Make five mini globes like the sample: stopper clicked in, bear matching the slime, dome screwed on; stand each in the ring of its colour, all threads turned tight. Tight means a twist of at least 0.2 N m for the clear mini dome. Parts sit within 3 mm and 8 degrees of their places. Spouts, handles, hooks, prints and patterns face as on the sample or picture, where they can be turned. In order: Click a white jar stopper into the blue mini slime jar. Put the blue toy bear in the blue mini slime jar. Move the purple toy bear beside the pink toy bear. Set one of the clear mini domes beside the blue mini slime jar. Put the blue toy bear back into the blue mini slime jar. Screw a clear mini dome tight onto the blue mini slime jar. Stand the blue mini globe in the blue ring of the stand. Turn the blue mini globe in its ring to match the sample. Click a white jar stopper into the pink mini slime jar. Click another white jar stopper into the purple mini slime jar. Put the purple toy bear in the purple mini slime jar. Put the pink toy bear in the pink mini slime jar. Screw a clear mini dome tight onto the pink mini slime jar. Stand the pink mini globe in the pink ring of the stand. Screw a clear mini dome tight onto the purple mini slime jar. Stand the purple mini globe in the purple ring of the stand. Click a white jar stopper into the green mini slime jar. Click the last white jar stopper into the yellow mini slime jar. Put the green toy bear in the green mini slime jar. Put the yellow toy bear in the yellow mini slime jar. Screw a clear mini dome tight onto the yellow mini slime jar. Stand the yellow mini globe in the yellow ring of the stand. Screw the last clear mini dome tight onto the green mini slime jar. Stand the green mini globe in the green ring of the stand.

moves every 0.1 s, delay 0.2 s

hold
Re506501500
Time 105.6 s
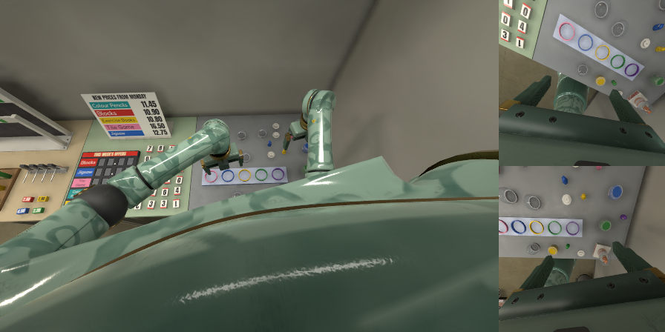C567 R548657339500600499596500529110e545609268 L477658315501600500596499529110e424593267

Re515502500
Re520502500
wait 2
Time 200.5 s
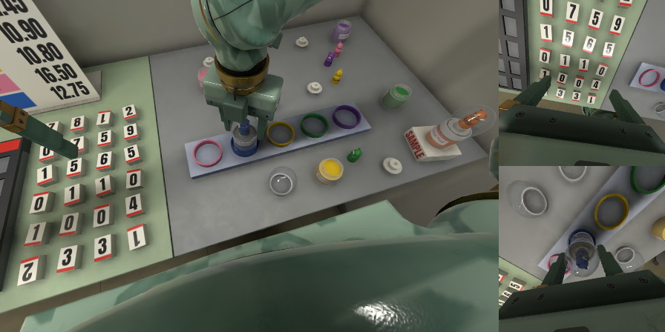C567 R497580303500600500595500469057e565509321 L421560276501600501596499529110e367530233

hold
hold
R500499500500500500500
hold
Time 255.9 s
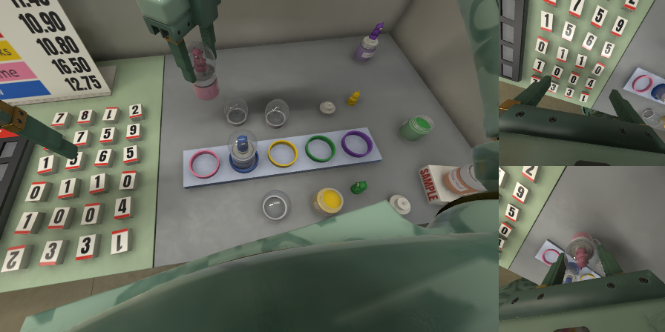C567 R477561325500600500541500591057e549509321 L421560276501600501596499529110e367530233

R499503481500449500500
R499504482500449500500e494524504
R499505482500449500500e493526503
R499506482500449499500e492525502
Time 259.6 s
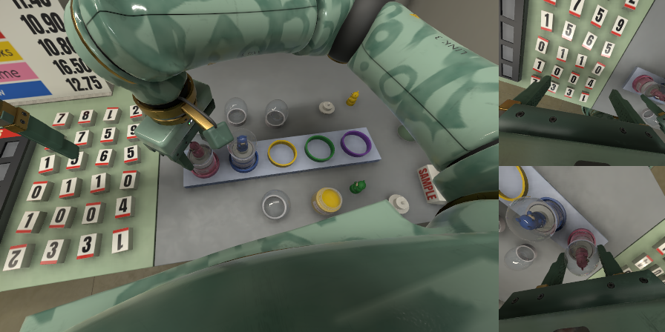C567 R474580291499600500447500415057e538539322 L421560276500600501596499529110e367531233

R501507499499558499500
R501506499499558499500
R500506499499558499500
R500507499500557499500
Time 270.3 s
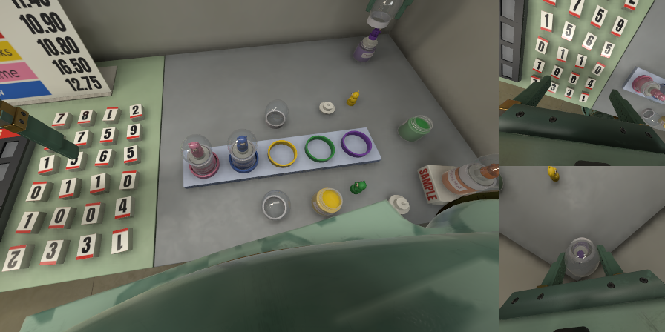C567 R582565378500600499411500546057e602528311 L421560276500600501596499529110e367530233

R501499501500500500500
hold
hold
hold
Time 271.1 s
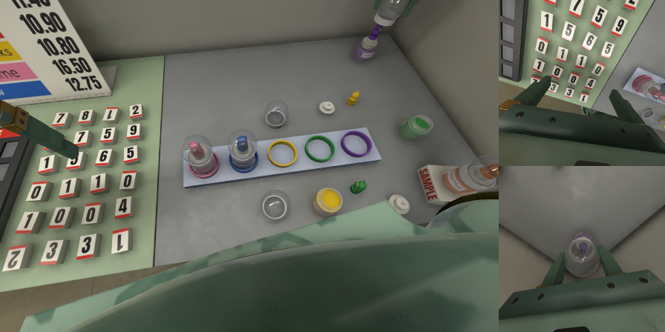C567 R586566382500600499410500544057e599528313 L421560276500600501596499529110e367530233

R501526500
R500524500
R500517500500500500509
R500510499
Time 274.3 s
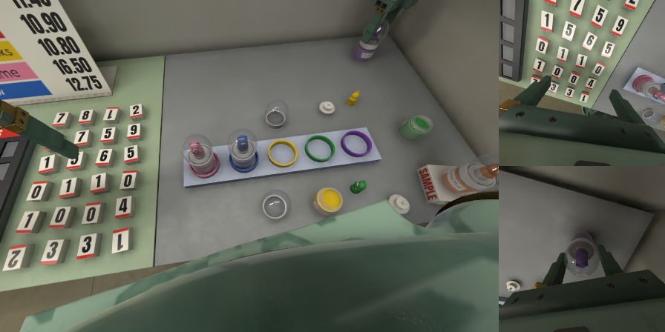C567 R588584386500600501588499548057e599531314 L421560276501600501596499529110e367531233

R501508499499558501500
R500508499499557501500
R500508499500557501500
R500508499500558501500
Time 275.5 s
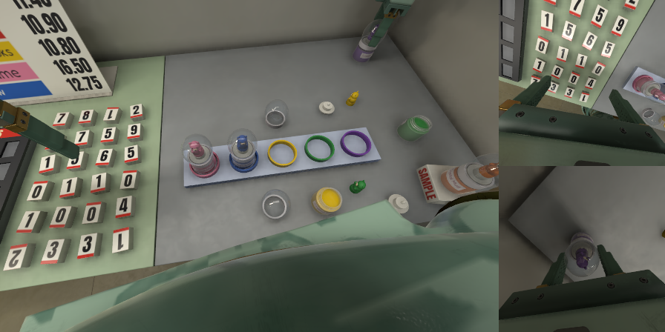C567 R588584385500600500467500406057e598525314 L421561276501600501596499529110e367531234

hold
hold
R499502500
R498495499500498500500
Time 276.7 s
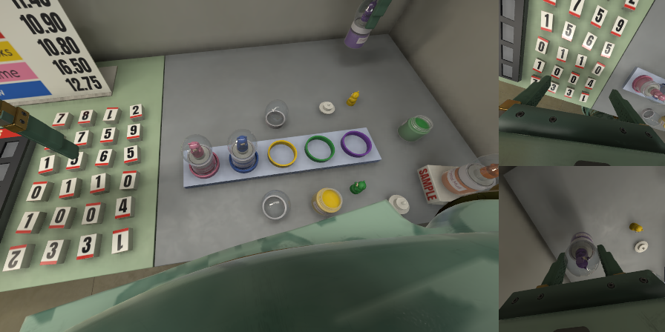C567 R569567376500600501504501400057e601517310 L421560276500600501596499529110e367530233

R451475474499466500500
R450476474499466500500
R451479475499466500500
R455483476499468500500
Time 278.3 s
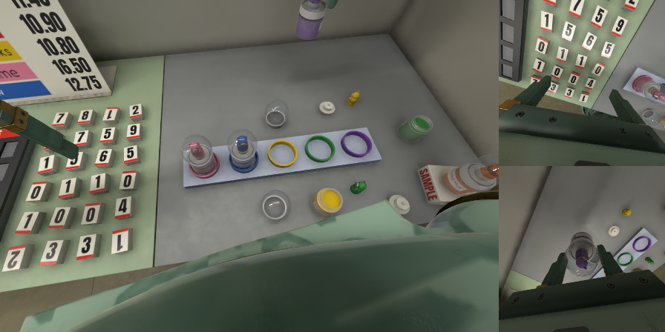C567 R531549356500600500583500444057e589507314 L421560276501600501596499529110e367530233

B500502496
R500499500 B499502495
B499502495
B499502494
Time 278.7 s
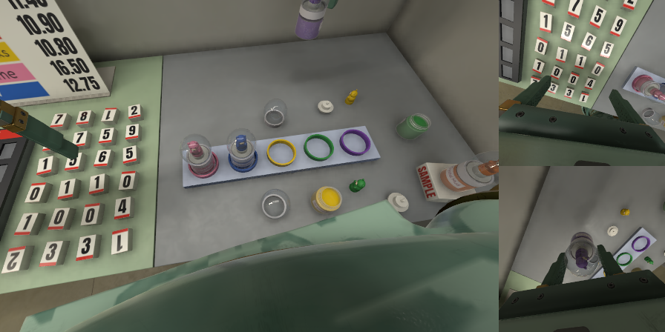C567 R531549356500600500583500444057e588507314 L421560276500600501596499529110e367530233

B499502494
B498502493
B498503493
B499503492
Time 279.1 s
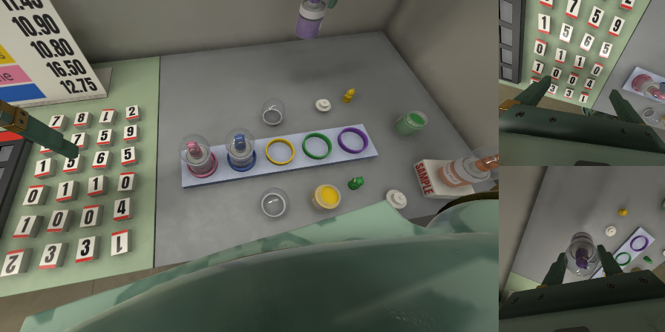C567 R531549356500600500583500444057e588506314 L421560276501600501596499529110e367530233

B499503492
B498503492
B498504491
B498504491
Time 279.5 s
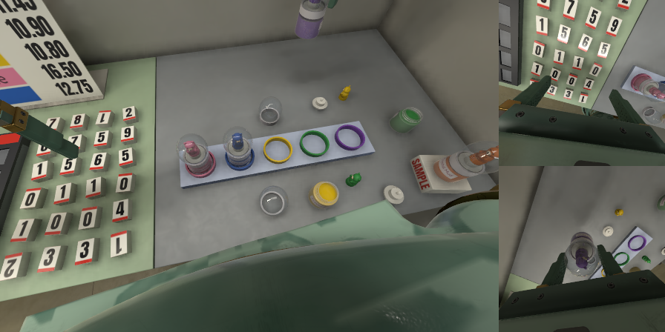C567 R531549356500600500583500444057e589506314 L421560276501600501596499529110e367530233

B498504491
B498503491
B498503490
B498503491
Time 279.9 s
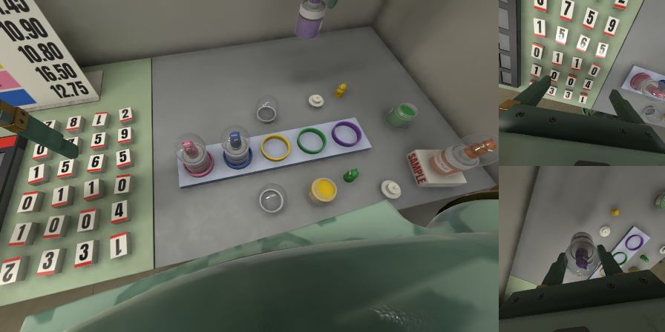C567 R531549356500600500583500444057e589507313 L421560276501600501596499529110e367530233

B498504491
B499504491
B499504491
B498503491
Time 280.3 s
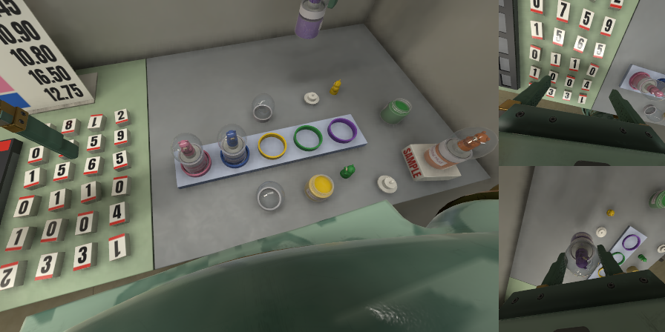C567 R531549356500600500583500444057e588507313 L421560276500600501596499529110e367530233

B498503491
B498503492
B498503492
B499503493
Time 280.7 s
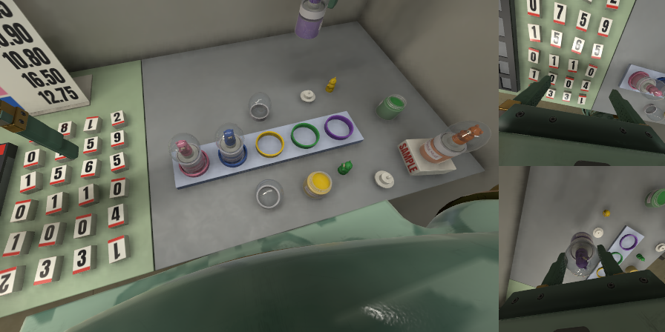C567 R531549356500600500583500444057e588507314 L421560276500600501596499529110e367530233

B499503493
B499503493
B498502494
B499502495
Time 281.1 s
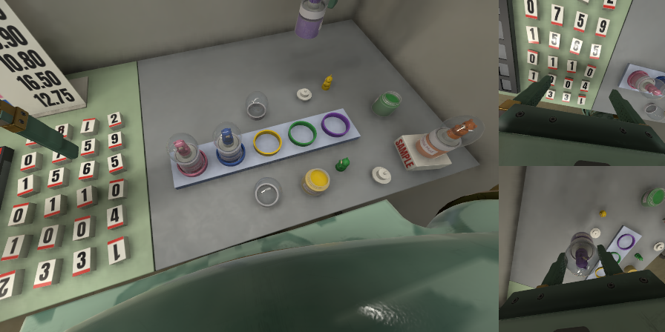C567 R531549356500600500583500444057e588507314 L421560276500600501596499529110e367530233

B499502495
B499502495
B499501496
B500501497
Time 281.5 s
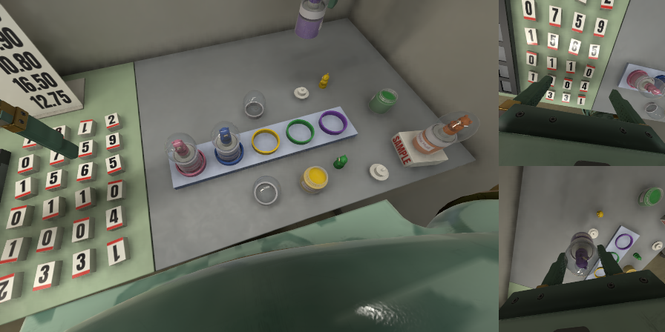C567 R531549356500600500583500444057e588507314 L421560276500600501596499529110e367530233

hold
B500501499
hold
hold
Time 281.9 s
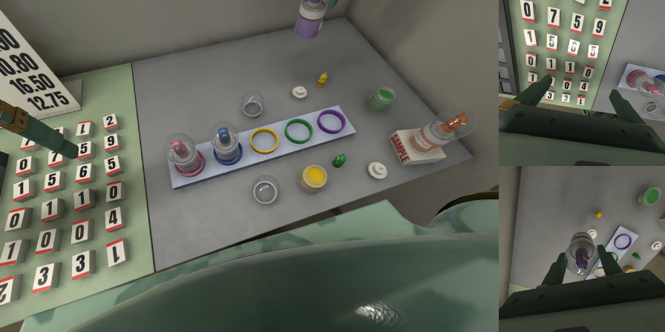C567 R531549356500600500583500444057e588507314 L421560276500600501596499529110e367530233

B499500499
hold
B500501498
B500501497
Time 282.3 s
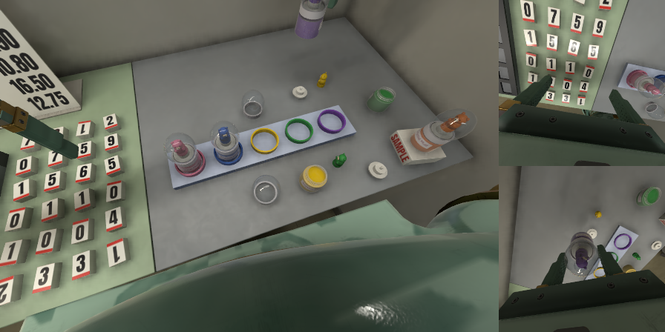C567 R531549356500600500583500444057e588506314 L421560276501600501596499529110e367530233

B499501496
B499501496
B499502496
B499502495
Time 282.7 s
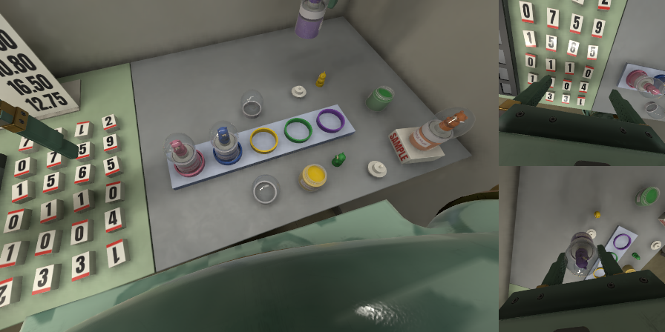C567 R531549356500600500583500444057e589506313 L421560276501600501596499529110e367530233

B499503494
B499503493
B499503493
B498502493
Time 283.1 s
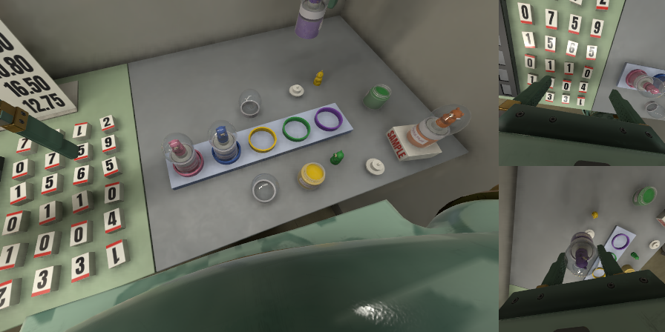C567 R531549356500600500583500444057e588506314 L421560276501600501596499529110e367530233

B498503493
B498503492
B499503491
B498503491
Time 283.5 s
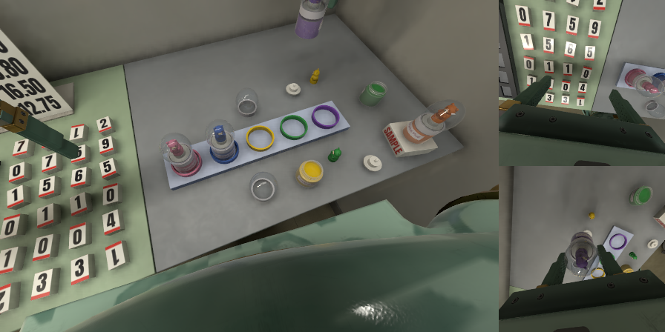C567 R531549356500600500583500444057e588507314 L421560276500600501596499529110e367530233

B498504491
B498504491
B498504491
B498503491
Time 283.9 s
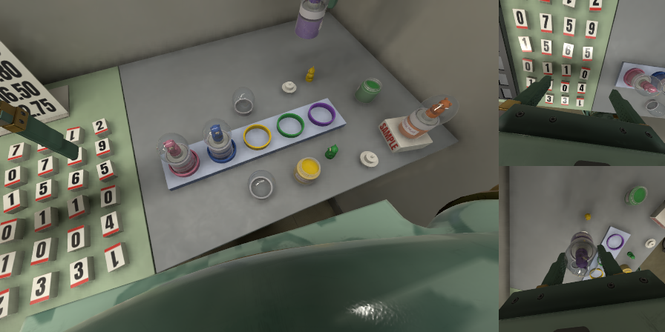C567 R531549356500600500583500444057e588506314 L421560276500600501596499529110e367530233

B498503491
B499503491
B499504491
B498504491
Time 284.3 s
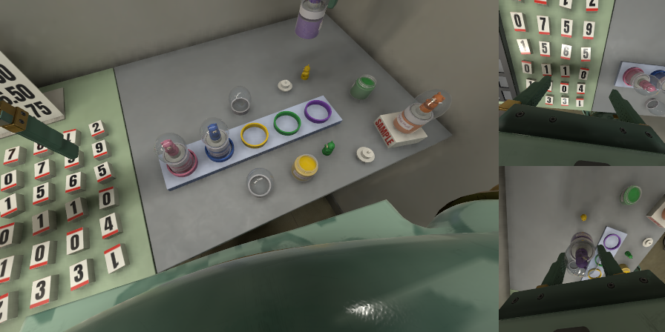C567 R531549356500600500583500444057e588507314 L421560276500600501596499529110e367530233

B498504491
B498503491
B498503492
B498503492
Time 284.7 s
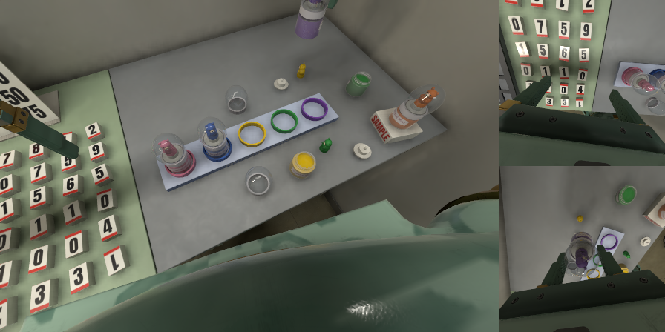C567 R531549356500600500583500444057e588507314 L421560276501600501596499529110e367530233

B499503493
B499502493
B499502494
B499502494
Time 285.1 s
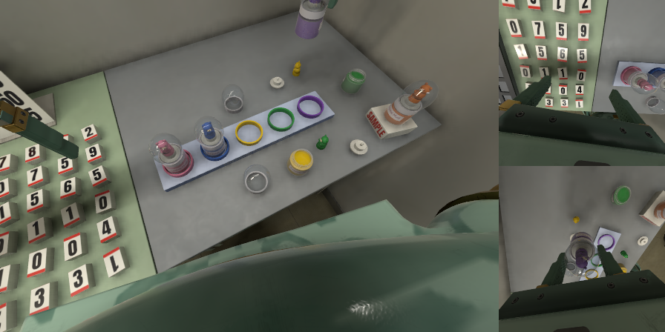C567 R531549356500600500583500444057e588507314 L421560276500600501596499529110e367530233

B499502495
B499502495
B499502496
B499502497
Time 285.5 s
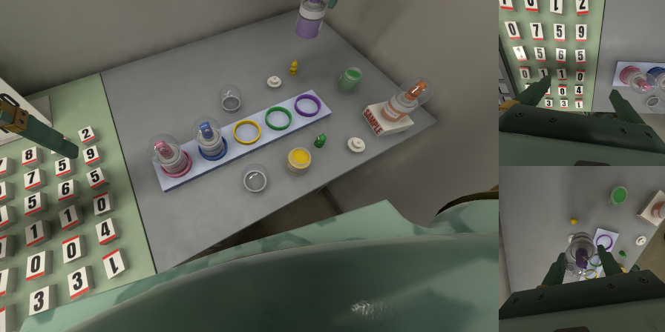C567 R531549356500600500583500444057e588507314 L421560276501600501596499529110e367530233

B499501497
hold
hold
hold
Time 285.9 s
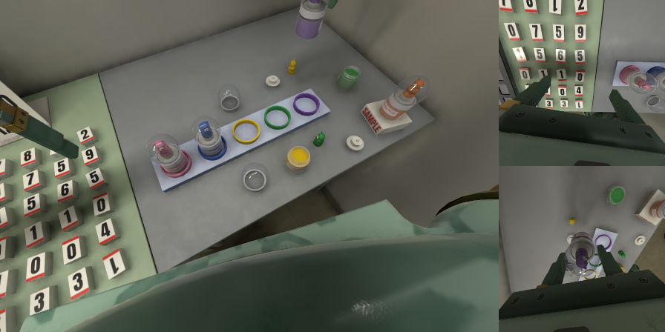C567 R531549356500600500583500444057e589507314 L421560276501600501596499529110e367530233

B500500499
hold
B500501498
B500501498
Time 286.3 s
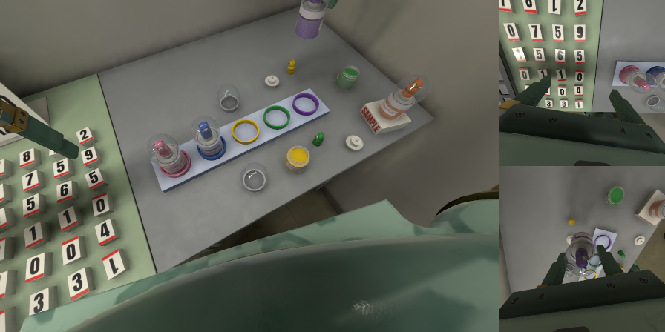C567 R531549356500600500583500444057e588506314 L421560276501600501596499529110e367530233

B499502497
B499502496
B499502495
B499501495
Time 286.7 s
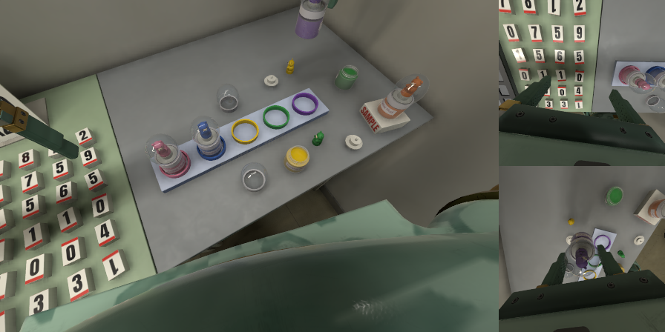C567 R531549356500600500583500444057e588506314 L421560276501600501596499529110e367530233

B499502495
B499502494
B499503493
B498503493
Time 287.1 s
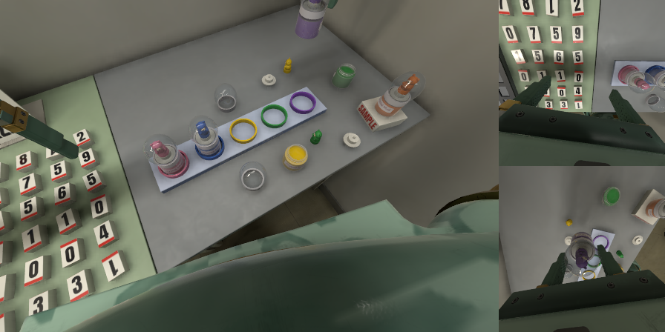C567 R531549356500600500583500444057e588506314 L421560276501600501596499529110e367530233

B498503493
B498503492
B499503492
B499503491
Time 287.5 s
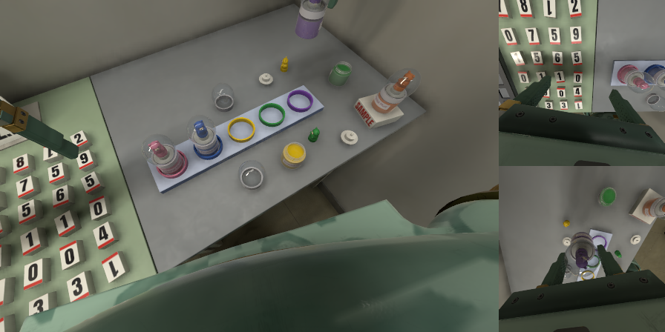C567 R531549356500600500583500444057e588507314 L421560276501600501596499529110e367530233

B498503491
B498504491
B498504491
B498504491
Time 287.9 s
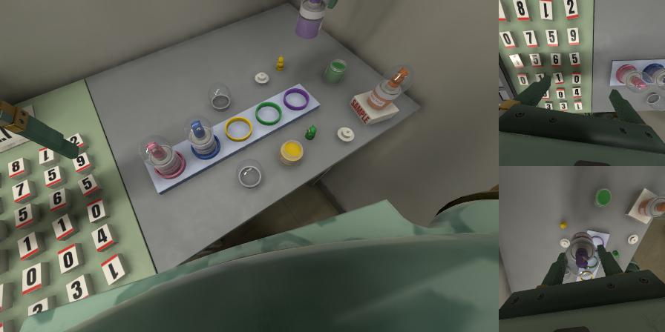C567 R531549356500600500583500444057e588506314 L421560276501600501596499529110e367530233

B498503491
B498503491
B498504491
B498504491
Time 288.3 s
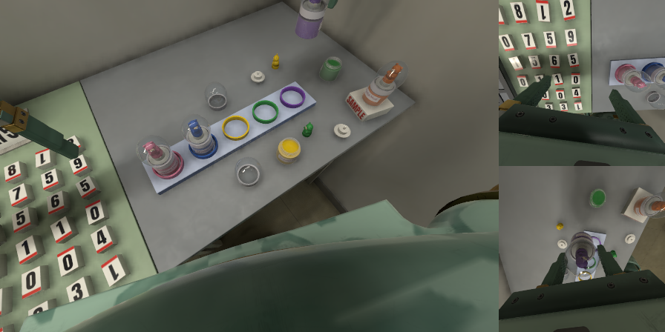C567 R531549356500600500583500444057e588507314 L421560276501600501596499529110e367530233

B499503491
B499503491
B498503492
B498503492
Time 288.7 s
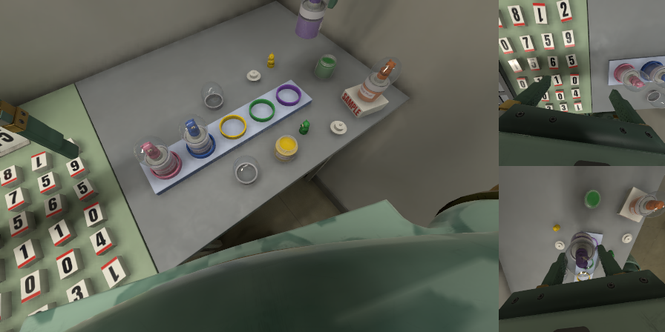C567 R531549356500600500583500444057e589507314 L421560276501600501596499529110e367530234

B498503493
B499503493
B499503493
B499502493
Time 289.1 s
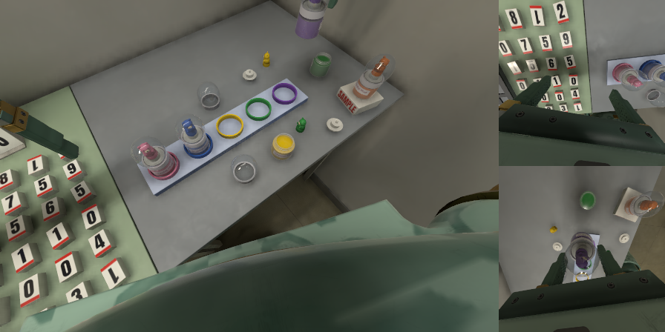C567 R531549356500600500583500444057e589507314 L421560276501600501596499529110e367530233

B499502494
B499502495
B499502496
B499501497
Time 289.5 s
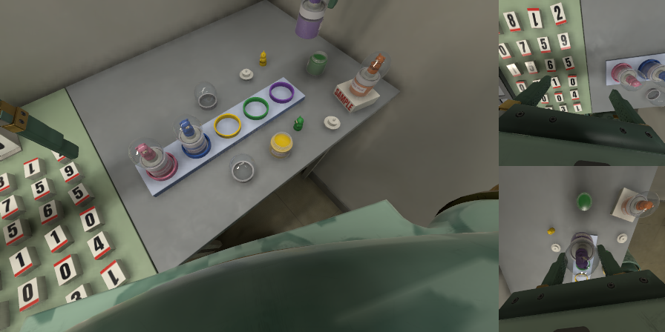C567 R531549356500600500583500444057e588507314 L421560276500600501596499529110e367530233

B499501497
hold
B500501498
hold
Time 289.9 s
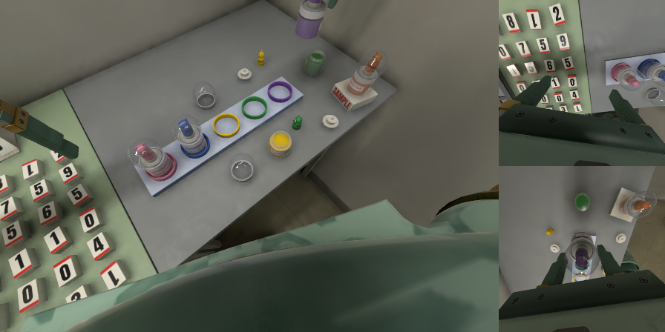C567 R531549356500600500583500444057e588507314 L421560276500600501596499529110e367530233

hold
B499500499
B499501497
B499502496
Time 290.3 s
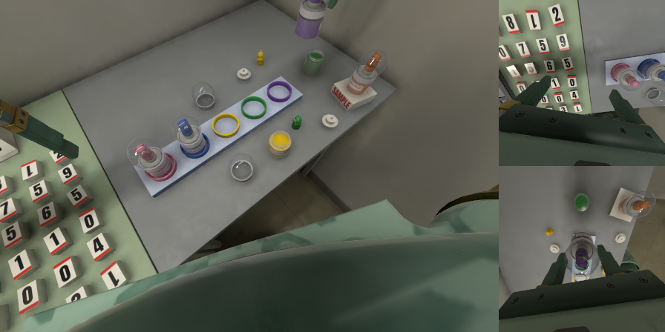C567 R531549356500600500583500444057e588507314 L421560276501600501596499529110e367530233

B499502494
B499503493
B499503492
B498503492
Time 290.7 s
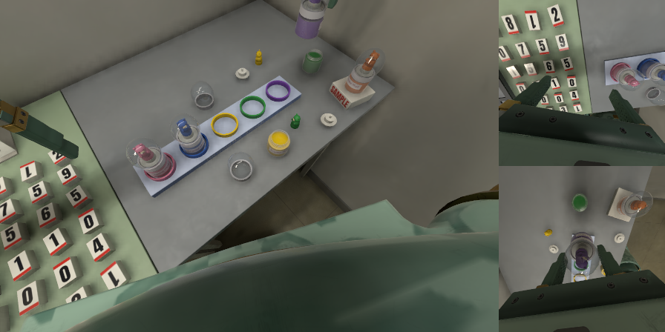C567 R531549356500600500583500444057e589506314 L421560276501600501596499529110e367530233

B498503492
B498504492
B499503492
B499503492
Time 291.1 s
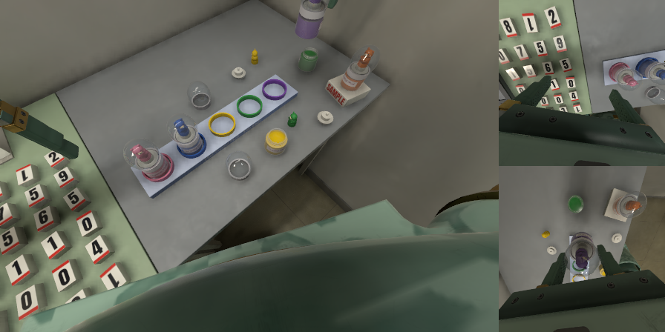C567 R531549356500600500583500444057e589506313 L421560276501600501596499529110e367530233

B499502494
B499502495
B499501497
hold
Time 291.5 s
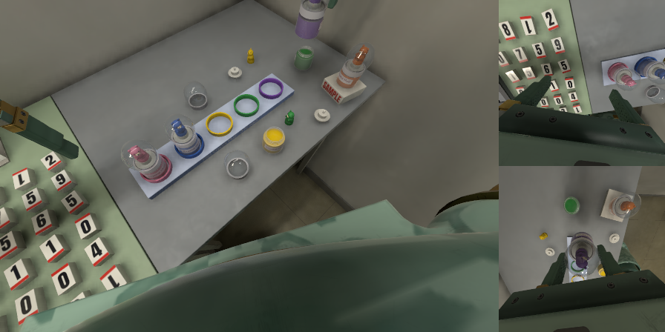C567 R531549356500600500583500444057e588507314 L421560276500600501596499529110e367530233

hold
hold
R498500504500493500500
R495501510499484500500
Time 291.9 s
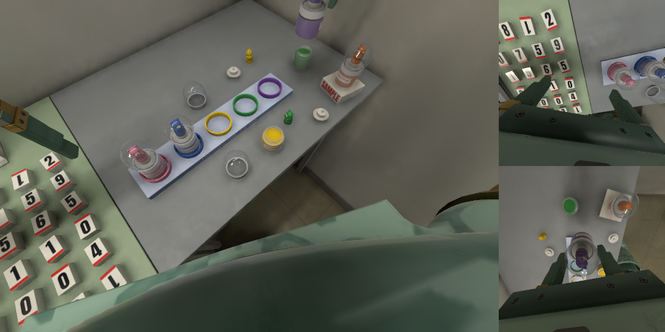C567 R531549356500600500583500444057e588507314 L421560276500600501596499529110e367530233

R491503518499472500500
R488504524500462500500
R486505527501455500500
R485506526501451500500
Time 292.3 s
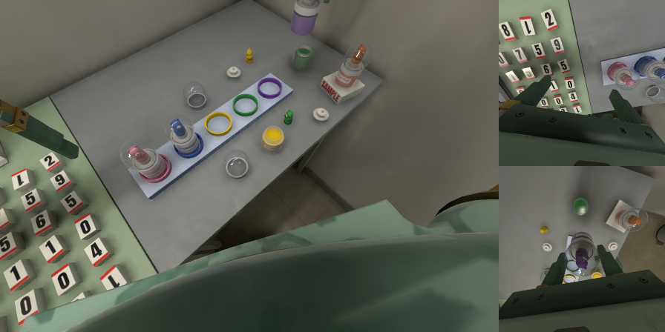C567 R528550362500600499595500470057e584509316 L421560276500600501596499529110e367530233

R486506524501450500500
R487506522501450500500
R488506520501451500500
R489506517501451500500
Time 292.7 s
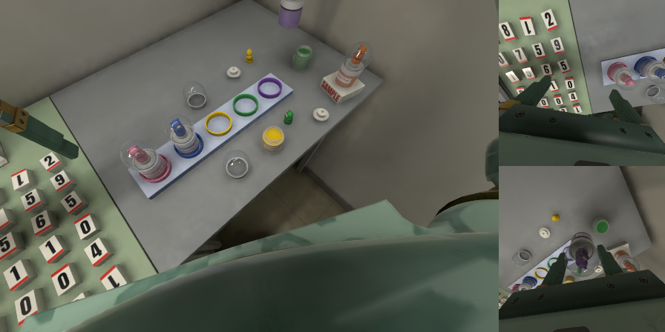C567 R522553373500600499592500539057e572516322 L421560276500600501596499529110e367530233

R490506515501450500500
R490506512501450500500
R490507509501450500500
R491507507501450500500
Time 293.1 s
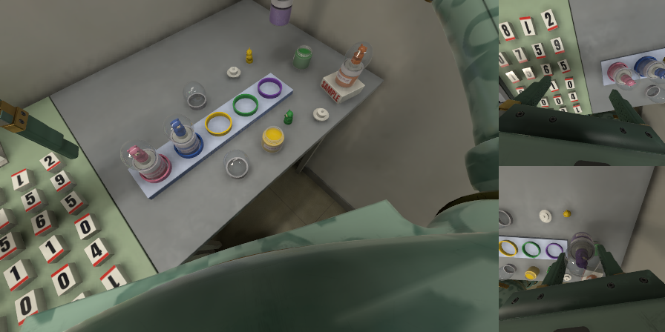C567 R518556380500600499544501590057e560522324 L421560276500600501596499529110e367530233

R493506505501450500500
R493506503500451500500
R494506500500451500500
R494507497501450500500
